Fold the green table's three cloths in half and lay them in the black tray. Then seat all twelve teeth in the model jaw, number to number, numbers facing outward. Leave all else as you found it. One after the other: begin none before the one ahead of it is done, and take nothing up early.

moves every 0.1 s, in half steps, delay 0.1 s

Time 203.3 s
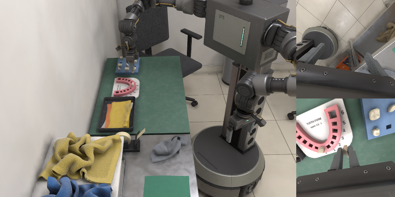C538 R465748633500600500519500598016e486653683 L591737473500600500411500455108e633642438

R498498463500538500500
R499498466500538500500
R499500469500538500500
R500500473500536500500
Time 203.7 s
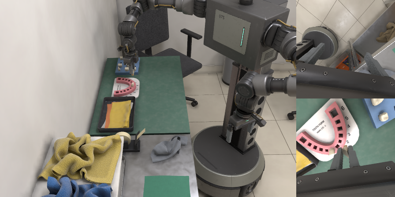C538 R465748626500600500545500589016e484654678 L591737473500600500411500455108e633642438

R499500475500538500500
R498500477500538500500
R500502478500538500500
R500506482500538500500
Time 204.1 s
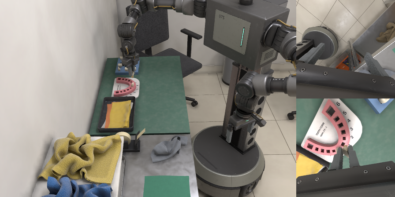C538 R464748621500600500569500573016e482655673 L591737473500600500411500455108e633642438

R500508487500536500500e496502489
R499510488500536500500e496504489
R499512493500538500500e497506492
R501516498500538500500e498508495
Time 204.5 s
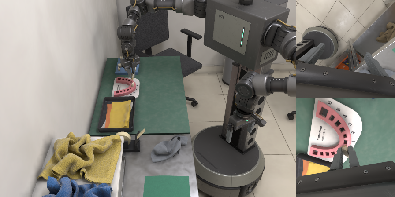C538 R464751618500600500586500551016e481657671 L591737473500600500411500455108e633642438

R501516498500538500500
R501516498500536500500
R500514500499528502500
R499512502499520502500
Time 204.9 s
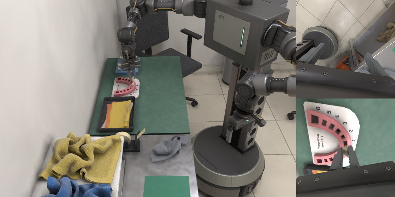C538 R464754618500600500596500528016e481659670 L591737473500600500411500455108e633642438

R500508500500510500500
hold
R500502500
hold
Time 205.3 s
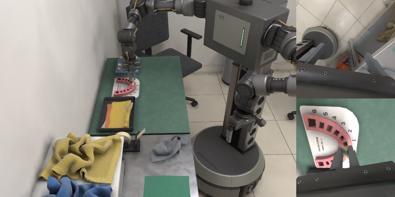C538 R464755618500600500597500524016e481659670 L591737473500600500411500455108e633642438

hold
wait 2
R501504503
R501510503
R499510502
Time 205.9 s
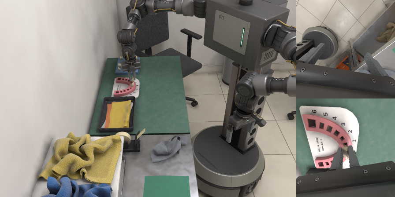C538 R464756619500600500597500524016e481660670 L591737473500600500411500455108e633642438

R500508500
R500504500
hold
hold
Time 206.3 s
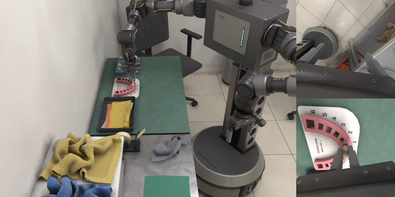C538 R464757619500600500597500524016e481660670 L591737473500600500411500455108e633642438

R500500500
R500504500
R500508500
R500508500
R500508500
R500510500
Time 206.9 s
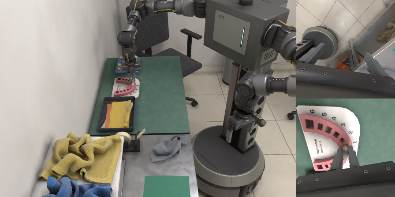C538 R464759619500600500597500524016e481661669 L591737473500600500411500455108e633642438

R502510501
R502510501
R500508500
R500508500
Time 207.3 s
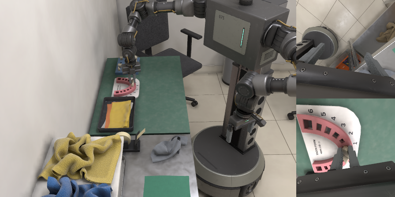C538 R464761619500600500597500524016e481663669 L591737473500600500411500455108e633642438

R500508500
R502510501
R502510501
R500510500
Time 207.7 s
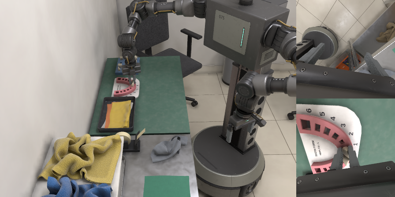C538 R464762619500600500597500524016e481663669 L591737473500600500411500455108e633642438

R500500500
hold
hold
hold
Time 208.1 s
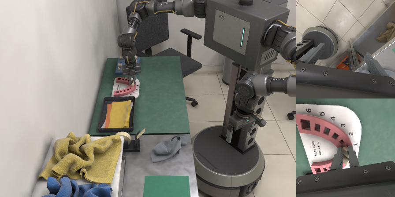C538 R464762619500600500597500524016e481663669 L591737473500600500411500455108e633642438

hold
hold
R500500500500500500510
hold
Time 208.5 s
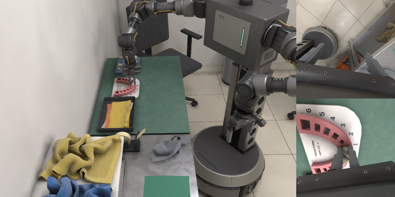C538 R464762619500600500597500524016e481663669 L591737473500600500411500455108e633642438

hold
R502494501
R502486501
R500474500
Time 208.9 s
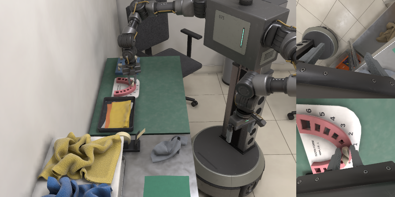C538 R464761619500600500597500524026e481663669 L591737473500600500411500455108e633642438

R500466500
R500460500
R500460500
R500472500
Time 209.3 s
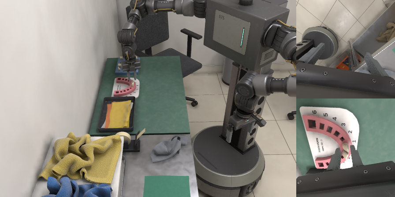C538 R464753619500600500597500524026e481659671 L591737473500600500411500455108e633642438

hold
hold
hold
R497500510500504500500
R496500522500508500500
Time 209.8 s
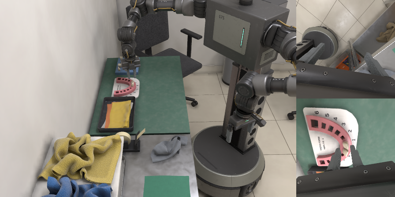C538 R464752619500600500597500523026e481658672 L591737473500600500411500455108e633642438

R494500541500510500500
R490500557500510500500
R486500575500510500500
R484500585500510500500
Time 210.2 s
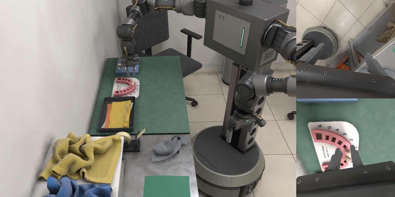C538 R462752631500600500599500516026e485658681 L591737473500600500411500455108e633642438

R482500593500508500500
R481500600500508500500
R482500602500510500500
R482498598500510500500
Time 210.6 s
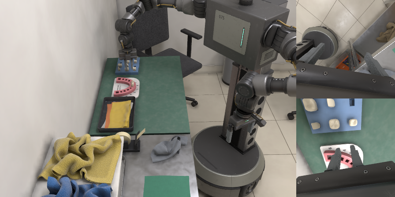C538 R457752652500600500600500509026e493657693 L591737473500600500411500455108e633642438

R484498590500508500500
R485500582502508501500
R487502569502510501500
R489504555500510500500
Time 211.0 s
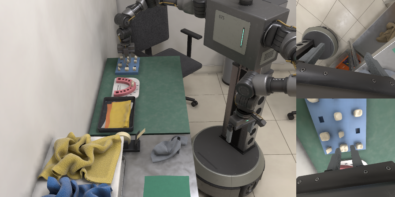C538 R454752669500600500600500502026e498656700 L591737473500600500411500455108e633642438

R493508537500510500500
R497512516500508500500
R499514506502506501500
R500512500500504500500
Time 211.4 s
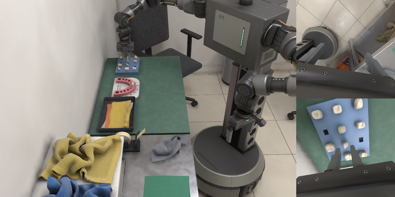C538 R453754674500600500600500496026e499657701 L591737473500600500411500455108e633642438

R501506498500502500500
hold
hold
hold
R500510500e495496496
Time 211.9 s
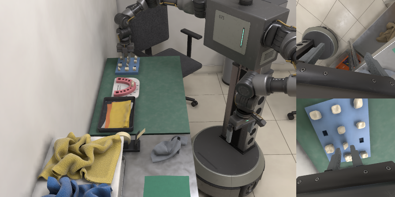C538 R453755674500600500600500495026e499657701 L591737473500600500411500455108e633642438

R500518500
R498522499
R500522500
R500520500
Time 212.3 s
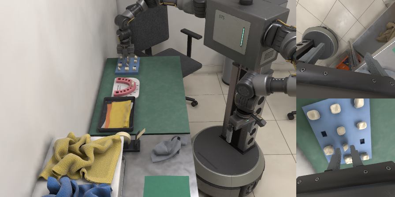C538 R453759674500600500600500495026e498658699 L591737473500600500411500455108e633642438

R500516500
R500514500
R500512500
R500510500
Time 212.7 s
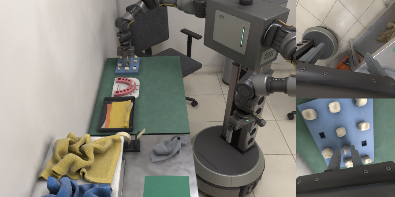C538 R453763674500600500600500495026e497659698 L591737473500600500411500455108e633642438

R500506500
hold
hold
R500500500500500500492
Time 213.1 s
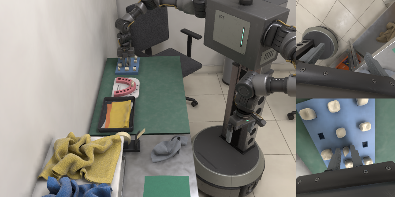C538 R453764674500600500600500495026e497659698 L591737473500600500411500455108e633642438

hold
hold
hold
R502500501500500500482
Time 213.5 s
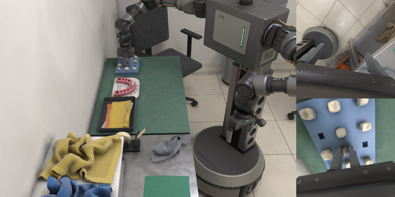C538 R453764674500600500600500495018e497659698 L591737473500600500411500455108e633642438

hold
hold
hold
R500496500
R500494500
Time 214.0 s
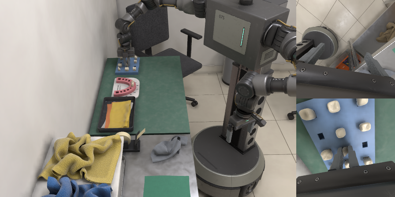C538 R453764674500600500600500495014e497659698 L591737473500600500411500455108e633642438

R500488500
R500484500
R501480498
R501478498
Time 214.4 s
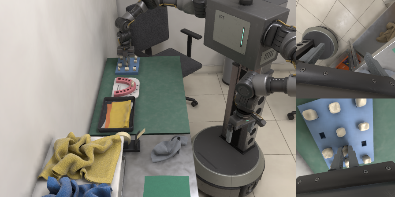C538 R453761674500600500600500495014e498658699 L591737473500600500411500455108e633642438

R500472500
R500468500
R500464500
R500464500
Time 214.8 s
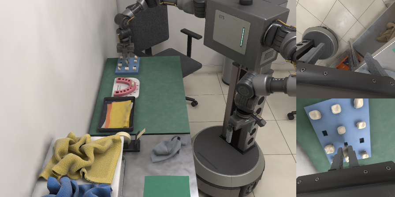C538 R453754674500600500600500495014e499656701 L591737473500600500411500455108e633642438

R500464500
R500470500
R498482499
R500494500
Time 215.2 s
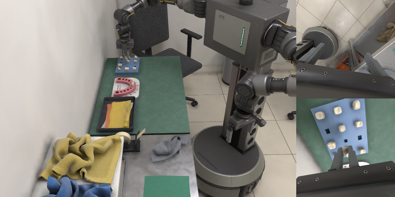C538 R453748674500600500600500495014e500654702 L591737473500600500411500455108e633642438

hold
hold
R501500498500484500500
R501500494500468500500
R502500487500462500500
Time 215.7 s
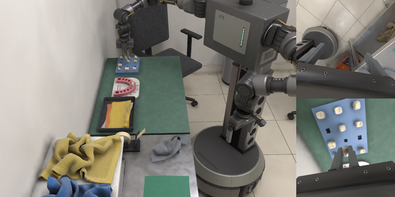C538 R453748674500600500600500503014e500654702 L591737473500600500411500455108e633642438

R502500481500462500500
R503498475500462500500
R503498470500462500500
R503500466500462500500
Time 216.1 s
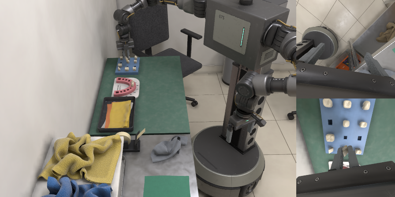C538 R453748670500600500595500531014e499655701 L591737473500600500411500455108e633642438

R506500461500462500500
R505500458500462500500e485494484
R505500453500460500500
R505498452500462500500
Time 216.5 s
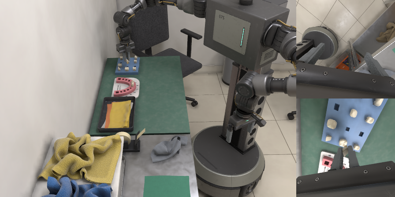C538 R454748661500600500582500557014e495654697 L591737473500600500411500455108e633643438

R506500450500462500500
R506500445500462500500
R507500444498462499500
R507500444498462499500
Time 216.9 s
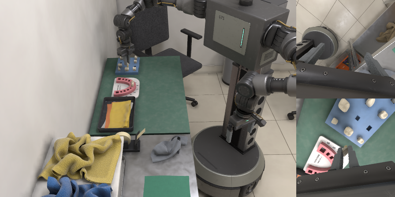C538 R456748650500600500563500577014e491654691 L591737473500600500411500455108e633642438

R508500442500462500500
R508500442500462500500
R507500444500462500500
R505500443500462500500
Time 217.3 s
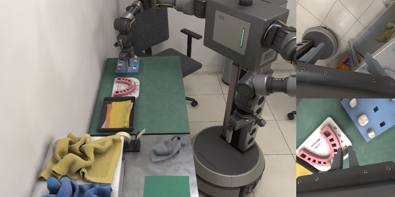C538 R458748638500600500539500592014e486655683 L591737473500600500411500455108e633642438

R505498443500462500500
R507498444500462500500
R506500445500462500500
R506500450498462499500
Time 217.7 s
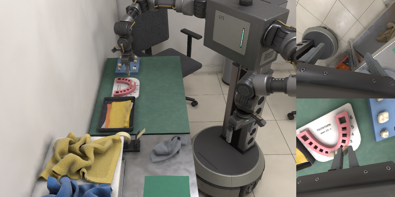C538 R459748626500600501512499599014e482655674 L591737473500600500411500455108e633642438

R505500453498462499500e483494461
R505500456499462502500
R505500458499462502500
R504500464500464500500
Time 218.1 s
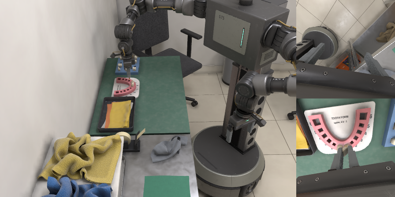C538 R460748616500600500483500599014e479654667 L591737473500600500411500455108e633642438

R505500467500462500500
R504504473500462500500
R502508477500462500500
R501512483500462500500
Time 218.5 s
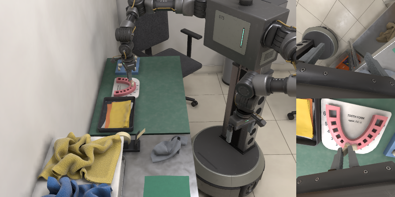C538 R461749609500600500457500590014e478654661 L591737473500600500411500455108e633642438

R501514489500462500500
R500518496500462500500
R500518500500464500500
R502518501500468500500
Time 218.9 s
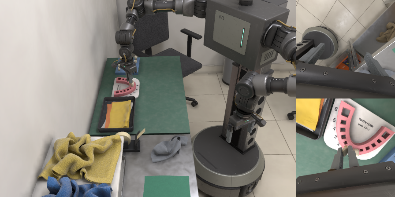C538 R461752607500600500433500574014e477656659 L591737473500600500411500455108e633642438

R502516501500474500500e500498496
R500512500500484500500
R500506500
R500504500
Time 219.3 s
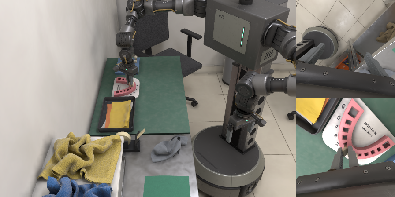C538 R461755607500600500422500563014e477656657 L591737473500600500411500455108e633642438

R500500500
hold
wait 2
R500504500
R501508498
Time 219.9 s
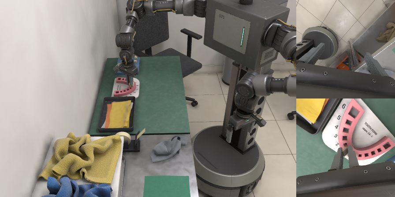C538 R461755607500600500422500563014e477656657 L591737473500600500411500455108e633642438

R501510498
R500508500
hold
hold
